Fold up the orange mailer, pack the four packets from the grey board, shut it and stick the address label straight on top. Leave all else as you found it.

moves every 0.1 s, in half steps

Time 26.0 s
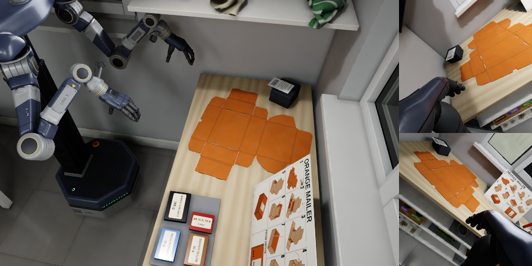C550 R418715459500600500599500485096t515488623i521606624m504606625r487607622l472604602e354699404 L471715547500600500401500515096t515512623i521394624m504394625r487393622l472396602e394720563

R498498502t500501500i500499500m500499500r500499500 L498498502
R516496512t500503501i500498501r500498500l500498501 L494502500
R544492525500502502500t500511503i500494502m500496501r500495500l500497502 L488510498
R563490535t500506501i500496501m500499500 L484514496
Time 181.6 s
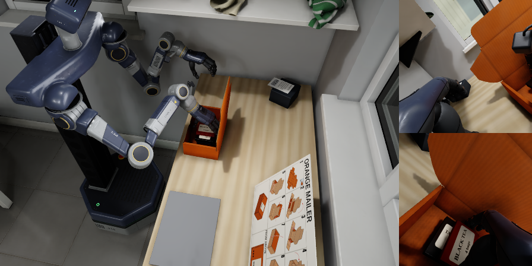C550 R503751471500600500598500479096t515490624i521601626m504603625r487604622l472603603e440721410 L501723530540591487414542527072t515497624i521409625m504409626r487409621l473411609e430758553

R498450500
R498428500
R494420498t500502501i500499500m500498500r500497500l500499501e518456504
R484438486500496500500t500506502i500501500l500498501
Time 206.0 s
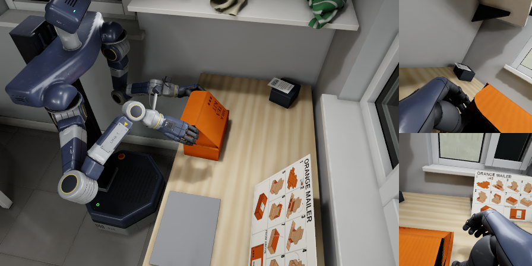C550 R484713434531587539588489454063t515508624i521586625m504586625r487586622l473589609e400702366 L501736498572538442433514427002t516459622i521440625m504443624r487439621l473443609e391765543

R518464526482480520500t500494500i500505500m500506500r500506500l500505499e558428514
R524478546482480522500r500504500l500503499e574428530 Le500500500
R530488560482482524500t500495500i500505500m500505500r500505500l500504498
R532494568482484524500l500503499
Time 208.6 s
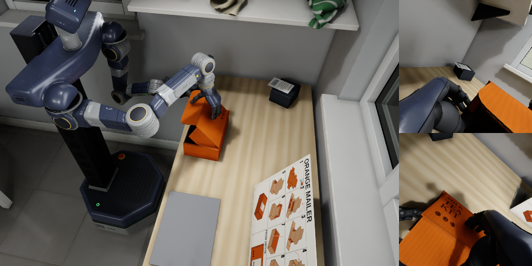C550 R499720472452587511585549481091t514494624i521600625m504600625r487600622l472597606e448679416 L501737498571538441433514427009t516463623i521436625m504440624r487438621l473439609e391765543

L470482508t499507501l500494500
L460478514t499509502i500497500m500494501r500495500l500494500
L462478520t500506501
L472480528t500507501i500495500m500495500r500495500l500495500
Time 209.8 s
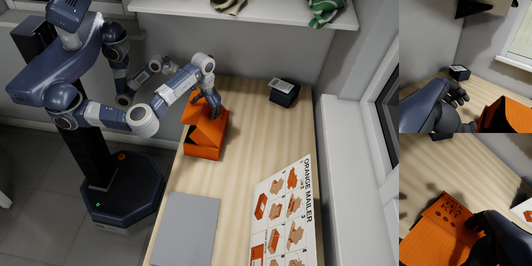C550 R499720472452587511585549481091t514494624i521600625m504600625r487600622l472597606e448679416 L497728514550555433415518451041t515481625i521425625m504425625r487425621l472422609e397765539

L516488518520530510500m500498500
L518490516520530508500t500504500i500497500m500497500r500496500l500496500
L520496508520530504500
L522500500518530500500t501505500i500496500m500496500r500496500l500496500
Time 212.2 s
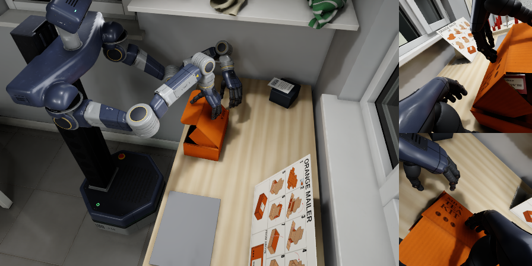C550 R500720472452587511585549481091t514494624i521600625m504599625r487600622l472597606e448679416 L527737498486595473456518588072t515496625i521409626m504409625r487409621l472407608e461733542

L522510464506532490500
L516526470504528494500
L506552480502518496500
L494564492500508496500
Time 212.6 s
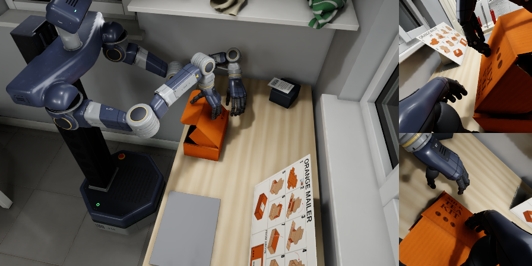C550 R500720472452587511585549481091t514494624i521600625m504599625r487600622l472597606e448679416 L531744492486597479476517596072t515496625i521409626m504409625r487409621l472407608e465727539

L480560500
L480542504
hold
L496502500
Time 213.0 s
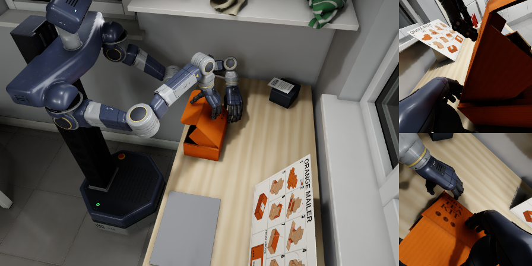C550 R499720472452587511585549481091t514494624i521600625m504600625r487600622l472597606e448679416 L528753493487597479478518596072t515496625i521409626m504409625r487409621l472407608e461733539

Rm500499500
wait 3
R496498498 L496496500
hold
hold
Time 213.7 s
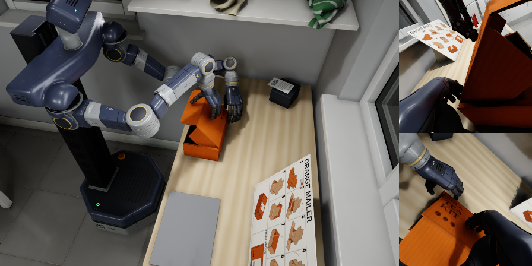C550 R499720472452587511585549481091t514494624i521600625m504600625r487600622l472597606e448679416 L528753493487597479477518596072t515496625i521409626m504409625r487409621l472407608e461733539

hold
R490508496496500486500t501503500i500499500r500498500l500501500
R484516494494502474500t501509502i500495501m500497500 L496498498
R476522496494502470500t501515502i500492501m500495500e484502456
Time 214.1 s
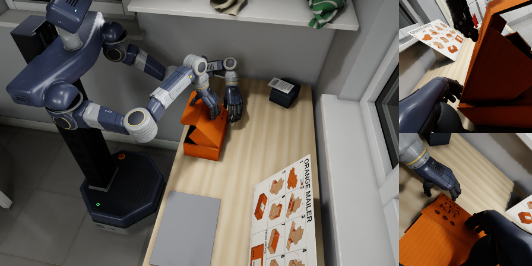C550 R498722472464593508591537479086t515497625i521598626m504599625r487598622l472598606e446680411 L528753493487597479477518596072t515496625i521409626m504409625r487409621l472407608e461734539

R472526500492500468500r500495500l500497501e484498462 L494498498502502500500
R472528502492500468500t500503500i500497500m500498500
R476530502492500468500t499500499i500498500m500499500r500495500l500496502 L496498498500500500500
R480528502492500468500t499500499i499497500m500498500 L496498498
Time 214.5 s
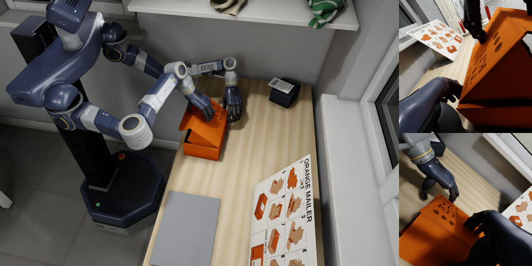C550 R494728472489599502597511478078t516503625i522595626m504596625r487593622l472595607e443680404 L527753492486597480478517596072t515496625i521409625m504409625r487409621l472407608e461734539

R486524502494500470500t499502500r500497500l500498501
R492518500494500472500t500504500i499497500m500497500r500497500l500497501 L494500498
R498514498494500474500t500504500i500497500m500497500r500497500e498496496
R500510498496500478500i500497500
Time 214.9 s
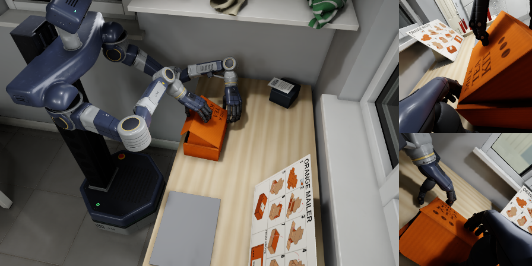C550 R493732472510599498597490478073t516505625i521592626m504593625r487590622l472591608e443680403 L527753492486597480478517596072t515496625i521409625m504409625r487409621l472407608e461734539

R502506498496500480500t500504500i500497500m500498500r500498500l500498501 L494498498
R504506498496502482500t500504500i500497500m500497500r500497500
R504506496496502484500t500505500i500497500r500497500l501497501
R504506496496500484500t500505500i500497500m500497500r500497500l501497500 L494500498
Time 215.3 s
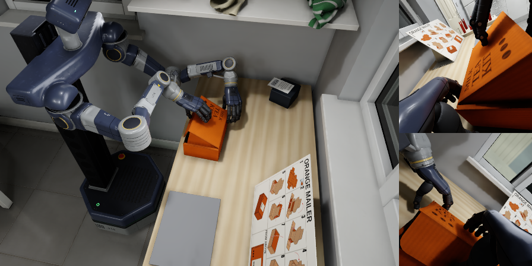C550 R495733472522597495595477478068t515506625i521588626m504590625r487587622l472589609e443680403 L527753492487597480477517596072t515496625i520409625m504409625r487409621l472407608e460734539

R504504496496500484500t500505500r500497500l500497500
R504504498496500484500r500498500 L492498498i502500500
R504504498496500486500
L494500498
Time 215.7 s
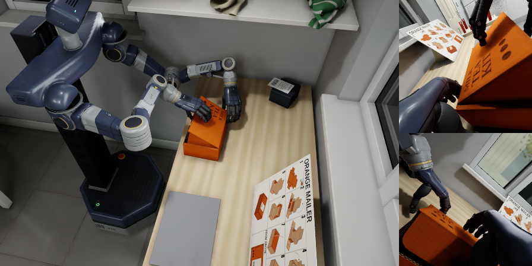C550 R495734472531595493592468480065t515508625i521587626m504589625r487585622l472586609e443681404 L526753492487597480477517596072t515497625i520409625m504409625r487409621l472407608e460735539

Li503500500
R502502496500502498500
hold
R502500498 Li503501500
Li503501500
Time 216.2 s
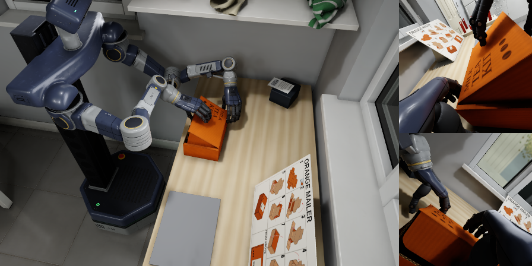C550 R495734472532595493592467479065t515508625i521587626m504589625r487585622l472586609e444681404 L526753492487597479477517596072t515497625i520409625m504409625r487409621l472407608e460735539

hold
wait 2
R500502498 Li503500501
R492510498498502490500e504500510
R484518500496502482500t501506500i500497500m500497500r500499500l500499500
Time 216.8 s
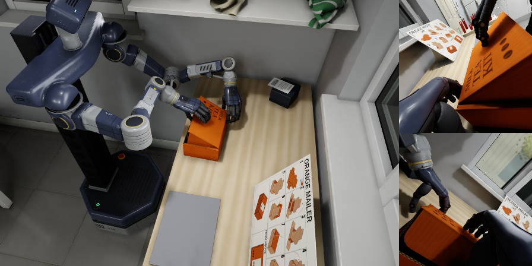C550 R494735472536593492590463479064t515508625i521587626m504588625r487585622l472586609e444681405 L526753492487597479477517596072t515497625i522409626m504409625r487409621l472407608e460735539

R482522502496502482500r500498500l500498500
R482522502496502486500i500496500r500497500l500498500
R486516502498500496500t501505500i500495500m500497500r500499500l500498500
R488508502502500506500t500504500i500496500m500498500
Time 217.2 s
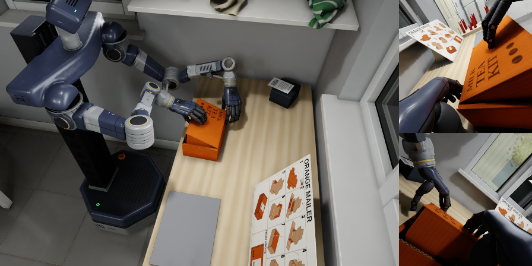C550 R492739472542590490588457479063t515509625i521587626m504587625r487585622l472584609e445684408 L526753492486597480478517596072t515497625i523409626m504409625r487409621l472407608e460735539

R490504502502500512500t500501500i500499500m500499500l500501500 Li500500499
R490502502502500514500t500499500i500501500m500501500r500501500l500502500
R490500502504500514500t500498500i500502500m500502500r500502500 Li499500499
R490502502504500514500t500499500i500499500m500499500r500501500l500501500 Li498500500
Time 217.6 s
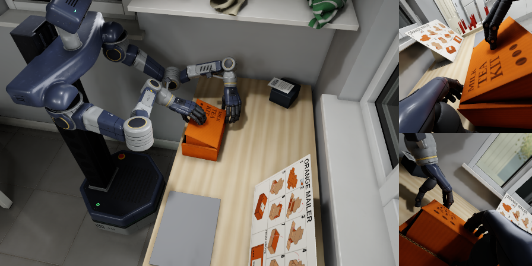C550 R490739473534594492591465478068t515508625i521591625m504592625r487587622l472585609e445684406 L526753492486597480478517596072t515497625i523410625m504409625r487409621l472407608e460735539

R490502502504500518500t500498500i500499500m500499500r500501500l500502500e496494492
R490502502506500524500t500494500i500502500m500502500r500505500l501503500
R492502502506502528500t500493500i500504500m500503500r500507500l501506499
R492506500506500532500
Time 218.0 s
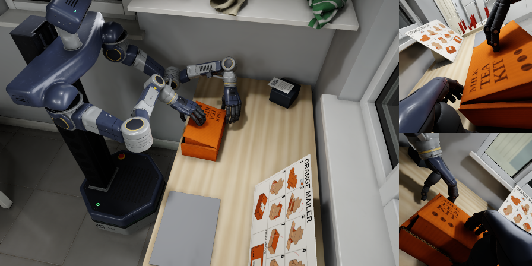C550 R487739473516599496596483477077t515503625i521595625m504596625r487593622l473591609e444683404 L526753492486597480478517596072t515497625i521410625m504409625r487409621l472407608e460735539

R494508500508500534500t500497500i500502501l500505498
R498510500508500534500l500503499
R498514500508500528500i500499500m499497501e498510494
R496516500506500522500m499496501
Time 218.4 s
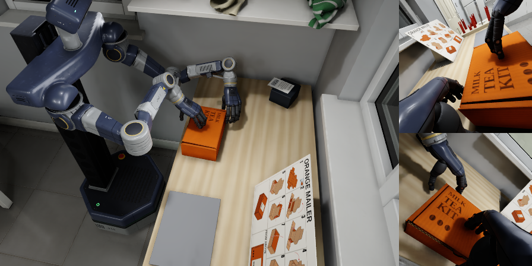C550 R486742474494600501597506477080t515501625i521595626m504597625r487594622l473594607e443685403 L526753492486597480478517596072t515497625i521410625m504409625r487409621l472407608e460735539

R496512500504500514500m500495501
Ri500499500
Rm500495501
Rm500495501
Rm500494501
R496506500500500502500
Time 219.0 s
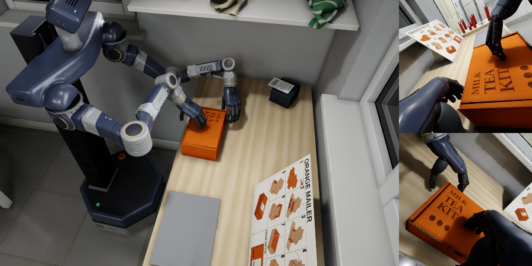C550 R486742474491600502597509477079t515501625i521594626m503596625r487594622l473594607e443686403 L526753492486597480478517596072t515497625i521410625m504409625r487409621l472407608e460735539

R496502500 L500492498
R494482500m501494501 L512462494
R496458496500500500500i500499500r500499500 L522434494
R496448474498498492500t500504500i500497500m500500499 L504428512500492498500
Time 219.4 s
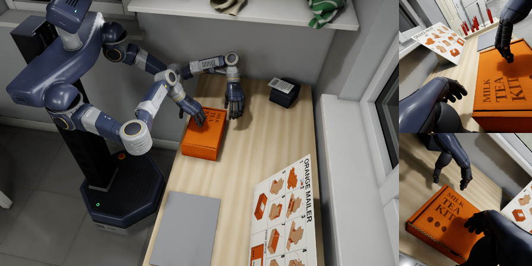C550 R486737473491600502597509477076t515501625i521593626m504590626r487594622l473594607e443684402 L529744491487597480477517596072t515497625i521410625m504409625r487409621l472407608e464729538

R494452450498494486500t501510500i500494500m500500499r500498500l500499501e468472450 L478436536502480496500
R490458426498490478500t501500500i501500500e448478426 L464444552502472494500
R488462412496488472500t500506500i500496500m500496500r500497500l500498501e430486410 L458446556502472494500
R490464404496488470500t500497499i501500500m500499500e414496406 L458446556504472496500
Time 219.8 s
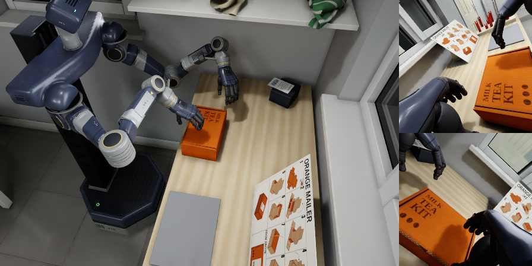C550 R485728455510600499598490485068t515506625i521589626m504589625r487591622l473593608e432679387 L522731503495598479459517589072t515497625i521410625m504409625r487409621l472407608e460735543

R490464402496488472500t499500499i500498500m500498500r500497500l500497501e400504408 L458448558504470496500
R490466404496488472500t500503500i500498500m500498500l500498501e388508419 L458448558502470496500e488510530
R490468412496488472500t499500500i500499500m500499500e386514433 L462450554502472496500e492502542
R492480446496494482500 L476470534502484498500e496498532
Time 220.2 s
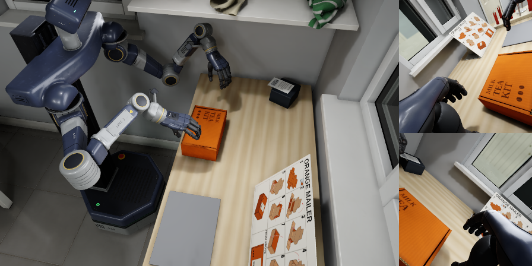C550 R484720435530595498595470494065t515507625i521588626m504587625r487589622l472591609e408681369 L514720515504598481441518578072t515497625i521410625m504409625r487409621l472407608e457738550

Rt500498500m500501500
R502502500500500500500 L500500502
hold
hold
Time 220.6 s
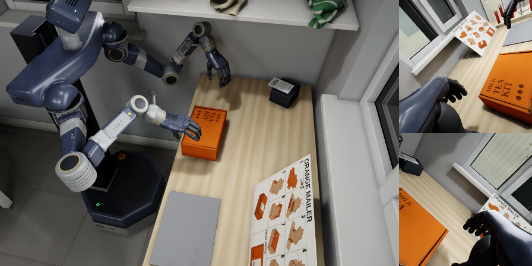C550 R484720435531595498595469494067t515506625i521588626m504588625r487589622l472591609e405682367 L514720516503598481440517578072t515497625i521410625m504409625r487409621l472407608e457737551

hold
Lt500502500i500497501m500499500r501501500
Lt500507500i501493501m501495500r501516497l501507502
Lt500512499i502489500m502490500r501543479l504531499
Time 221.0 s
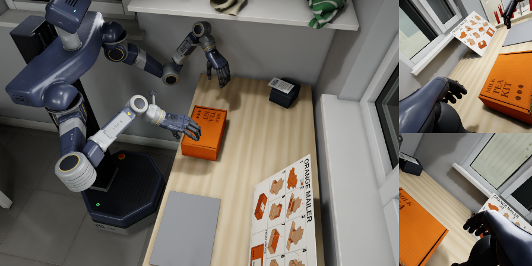C550 R484720435531595498595469494067t515506625i521588626m504588625r487589622l472591609e405682368 L514720516503598481440517579080t515501625i522404626m504407626r488418620l473411609e457737551

Lt500513498i502491499m502487500r502547459l508553478
Li502492498m502489499r503532450l506545455
Lm501494500l503521454
Ll500502474
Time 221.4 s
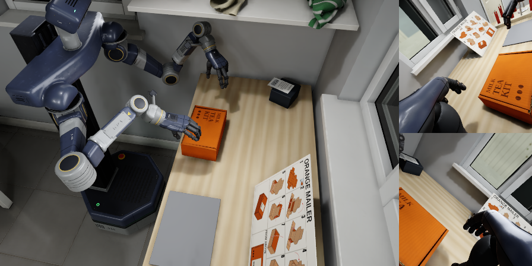C550 R484720435531595498595469494067t515506625i521588626m504588625r487589622l472591609e405682368 L514720516503598481440517579096t515512623i524395624m506394625r490459569l479462565e457737551

Lm500499500r500500496l500498491
Lr500500498l500499497
R496498500t500499500i500501500m500501500 Lt500498501i500502501m500502500l501500498
R492500476500492500500 L512502508500494498500l500500498
R488504442500482500500i500502500r500501500l500501500 L530504520498488496500t500496501i500504501
